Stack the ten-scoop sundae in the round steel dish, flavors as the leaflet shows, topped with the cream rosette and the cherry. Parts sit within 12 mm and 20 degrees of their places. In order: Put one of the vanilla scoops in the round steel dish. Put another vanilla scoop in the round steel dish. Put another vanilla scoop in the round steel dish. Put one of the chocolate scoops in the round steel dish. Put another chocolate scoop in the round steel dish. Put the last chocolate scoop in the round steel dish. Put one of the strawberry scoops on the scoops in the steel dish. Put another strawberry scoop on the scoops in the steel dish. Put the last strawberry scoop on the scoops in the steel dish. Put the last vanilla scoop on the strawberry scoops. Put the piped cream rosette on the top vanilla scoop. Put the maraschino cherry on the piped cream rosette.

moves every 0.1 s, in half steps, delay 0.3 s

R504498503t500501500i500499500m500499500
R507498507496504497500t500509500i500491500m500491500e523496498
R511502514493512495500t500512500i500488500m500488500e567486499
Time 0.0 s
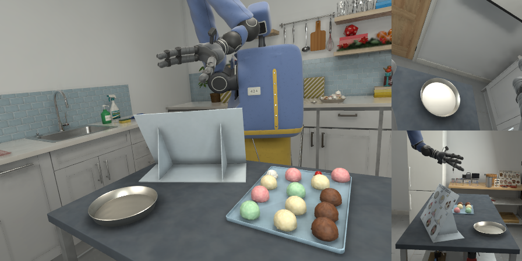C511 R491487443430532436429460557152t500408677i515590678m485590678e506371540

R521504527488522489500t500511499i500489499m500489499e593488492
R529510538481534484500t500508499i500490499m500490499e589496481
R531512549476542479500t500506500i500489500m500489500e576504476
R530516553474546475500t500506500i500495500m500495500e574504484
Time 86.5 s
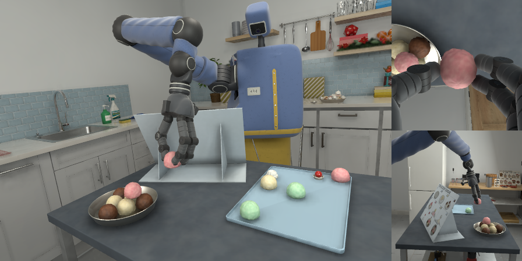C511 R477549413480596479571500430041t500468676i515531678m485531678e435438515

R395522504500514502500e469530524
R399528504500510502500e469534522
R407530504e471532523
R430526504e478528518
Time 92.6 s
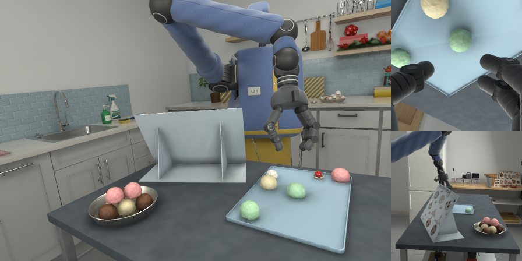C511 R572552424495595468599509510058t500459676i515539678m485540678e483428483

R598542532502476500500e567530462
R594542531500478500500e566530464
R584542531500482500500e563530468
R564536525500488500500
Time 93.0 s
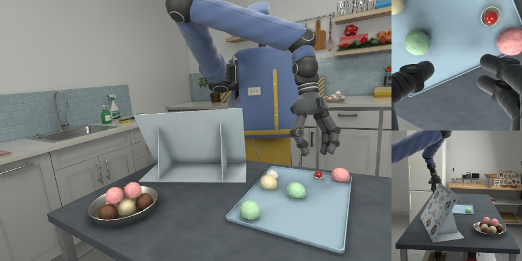C511 R593560431499595468595511529058t500459676i515539678m485540678e499431475

R544528515500492500500
R523516509
hold
hold
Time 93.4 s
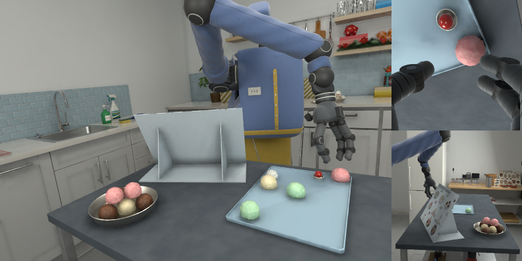C511 R610569437502595469591511541058t500459676i515539678m485540678e513436469

hold
R502516498
R503534496
R503540495
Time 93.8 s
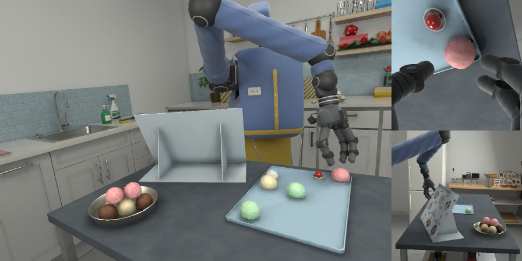C511 R613571438503595469590511542058t500459676i515539678m485540678e516438468

R502532498
R502522502e502516492
R502514502e501510496
Re498506498
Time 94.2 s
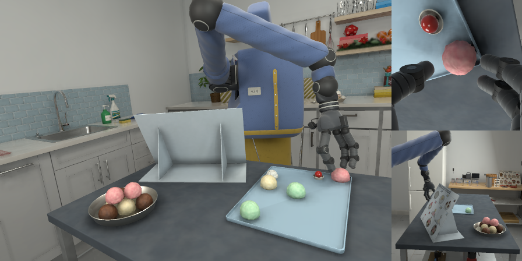C511 R613577437503595469590511542058t500459676i515539678m485540678e516443465

hold
hold
R502504502t500508500i500491500m500492500
R502506502t500512500i500488500m500489500
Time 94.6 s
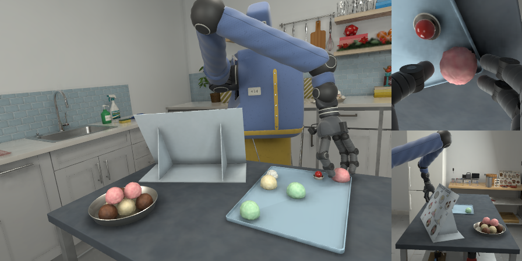C511 R613581436503595469590511542058t500459676i515539678m485540678e517445464

R502506502t500512500i500489500m500488500
R502504500t500500499i500499499m500501500
R502502500t500500499i500498498m500501499
Rt500504498i500495498m500498499
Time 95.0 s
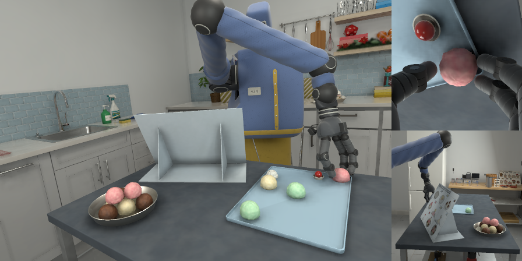C511 R613581437503595469590511542046t500465676i515534679m485534678e517445464

Ri500495499
R500496500t500506499i500493499m500495499
R494484499
R485468495i500493499m500495499
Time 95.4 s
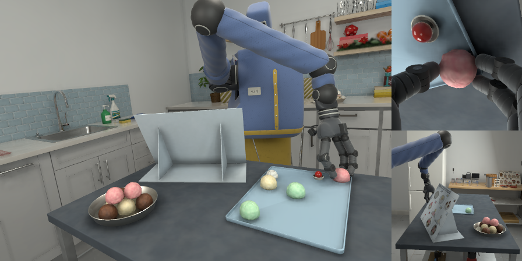C511 R613582437503595469590511542043t500467676i515533678m485532677e517446464

R460456488498498500500t500505499i500493499m500495499
R435452479t500506499e421472529
R416456473500496500500e406476534
R406464471t500507499m500496500e399484537
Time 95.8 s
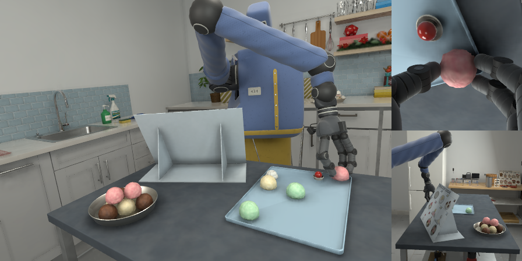C511 R612580436503595469590511542040t500469676i515531678m485531677e515444465

R402470470500496500500e398490541
R402472470500496500500e400494543
R403474473500496500500t500507498i500493499m500494499e404498544
R401476474500496502500e405500546
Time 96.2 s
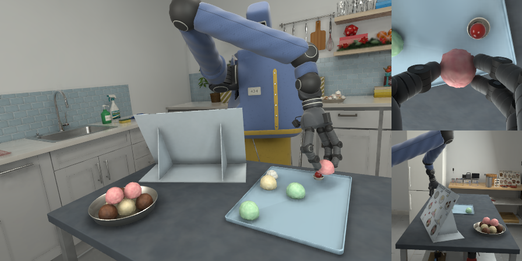C511 R594570430505595469589511545039t500469676i515530678m485530677e496438472

R400476478500496502500e411502550
R400474478500496502500e412500554
R400472482500494502500e413500558
R399472486e415502561
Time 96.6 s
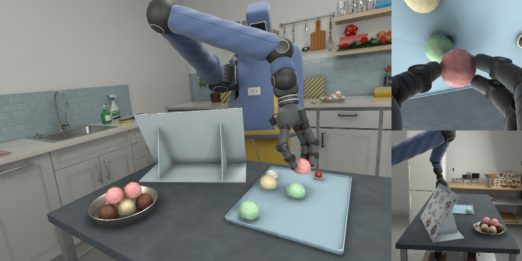C511 R576566425506595469588510547038t500469676i515530678m485530678e476437482

R400470490500496500500e420502564
R399468494500494500500e423500568
R400468503500494502500e427502571
R399470506500496502500e429506572
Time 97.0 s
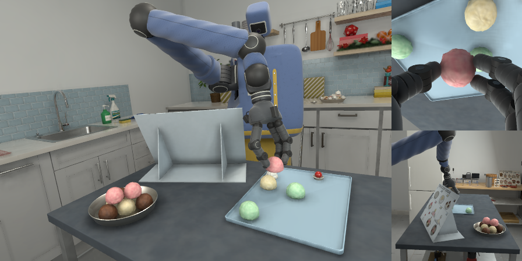C511 R551560420507595469585511551038t500469676i515530678m485529678e457437494

R400472511500496502500e433508572
R398476510500496500500e434510575
R398480512500494500500e439514573
R397484514502494502500e441520570
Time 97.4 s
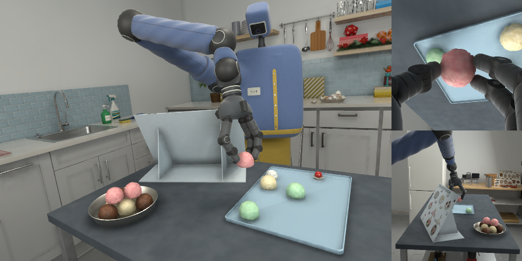C511 R531555419508595469584511554038t500469676i515530678m485529678e441436509

R397490514502496502500e446524567
R396494512500496502500e450524568
R396498512500496502500e455524564
R396500510500496502500
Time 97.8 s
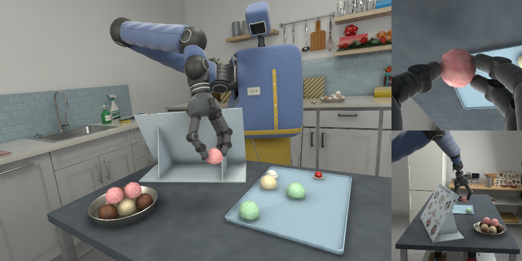C511 R506550422510595470581510558038t500469676i515530678m485529678e428439525

R395502508500496502500e450556555
R396504510500496500500
R396510510500496500500
R396508508500496502500
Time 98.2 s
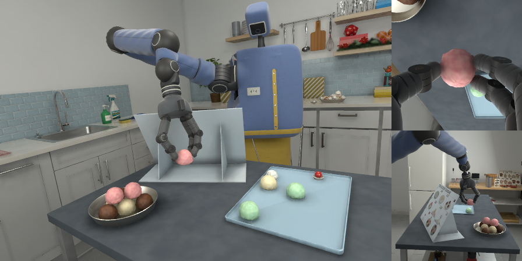C511 R486550423510595470579511560038t500469676i515530678m485529678e418444539

R398510508e470550539
R398514508500498502500
R401520507
R409520506
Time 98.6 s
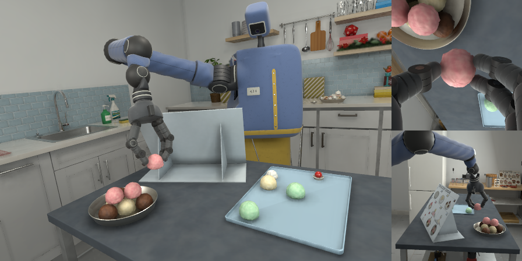C511 R460552425512595470577510563038t500469676i515530678m485529678e409454550

R434522505
R458520504
R483510503
hold
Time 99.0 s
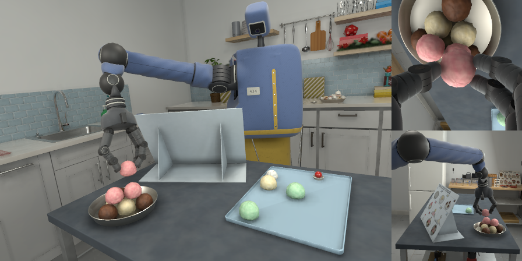C511 R439557426512595471576510564038t500469676i515530678m485529678e405462557

hold
hold
R504516503e501504494
R503536505
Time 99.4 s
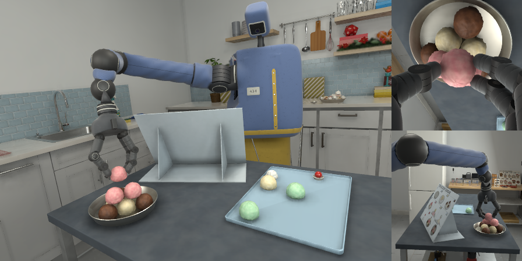C511 R433560426512595471576510564038t500469676i515530678m485529678e404464558

R503540505
R501534504
R502526502
R502518502t500506498i500495498m500496499
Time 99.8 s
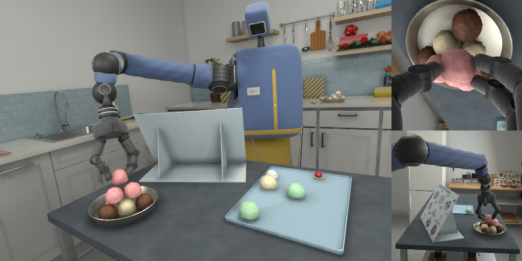C511 R433564427511595471576511564038t500469676i515530678m485529678e404465558

R504510503t500502500i500498500m500499500
R504504503t500499500i500501500m500501500
Rt500498500i500502500m500502500
R502498500t500497500i500503500m500503500
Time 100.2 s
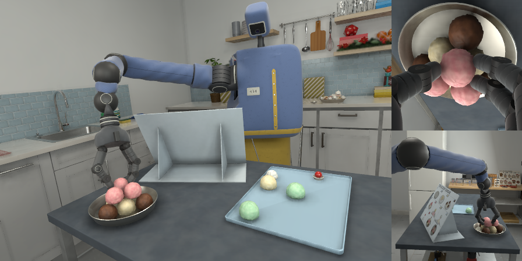C511 R433571427511595471576511564038t500469676i515530678m485529678e403468558

Rt500496500i500504500m500505500
Rt500496500i500504500
hold
hold
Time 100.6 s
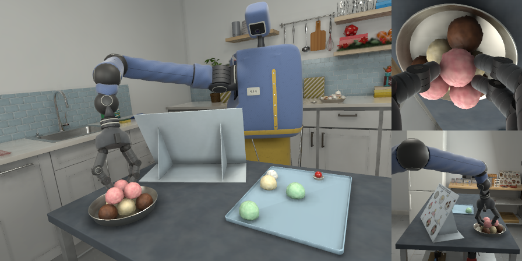C511 R433572427511595470576511564042t500467676i515532678m485531678e403468558

R510478502
R520460502
R549450501e507476493
R579450501500504500500t500496500i500504500m500504500
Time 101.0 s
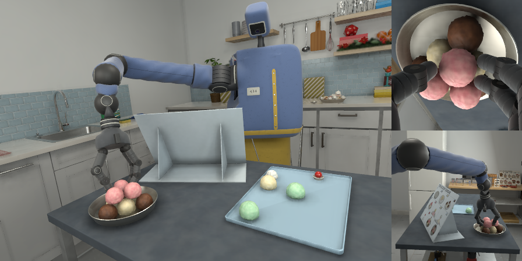C511 R433572427511595470576511564050t500463676i515536678m485535678e403469557

R600456499502510500500
R609468497502516500500m500504500e518474461
R611478494500520500500
R614480492500522498500
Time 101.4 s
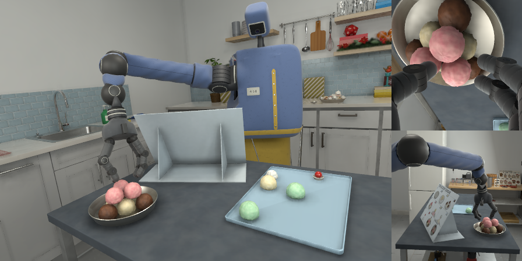C511 R442563427511595470577511563052t500462676i515537678m485536678e404464557

R614484490502522498500e532476433
R615488488502522498500e539470426
R615488484502524500500e545472419
R614490482500524500500e552474414
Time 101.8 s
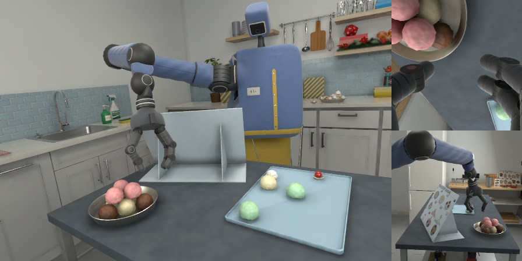C511 R465558426507595469585511551058t500459676i515539678m485540678e409458547

R614490480500524500500e558474412
R612492479500524500500e565474411
R613494477500524498500e573478408
R613494477500524498500e579480410
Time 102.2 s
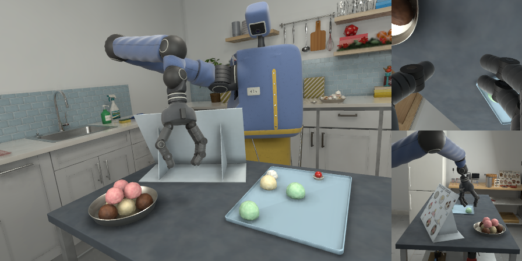C511 R489556423501595469593511536058t500459676i515539678m485540678e420451529

R612498481502522500500e581486412
R613502486502522500500e584490415
R613508494500520500500e585494419
R611516506500518500500e584496427
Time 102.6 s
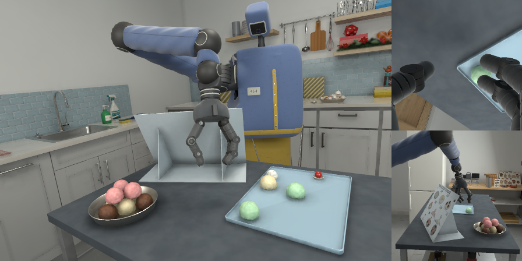C511 R512555418496595470598510518058t500459676i515539678m485540678e436445510

R602526528500512500500e569504440
R590536548e552514453
R571542565e533518466
R553544572e523520474
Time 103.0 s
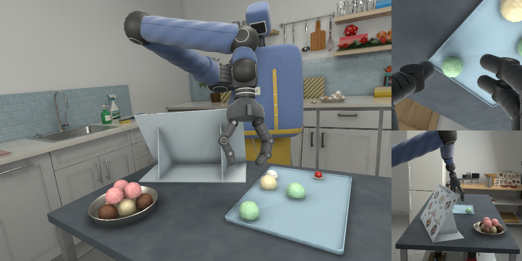C511 R536558417491595471599510503058t500459676i515540678m485540678e455442492

R535540560e512522482
R520532543e505522487
R508516522
R505504507
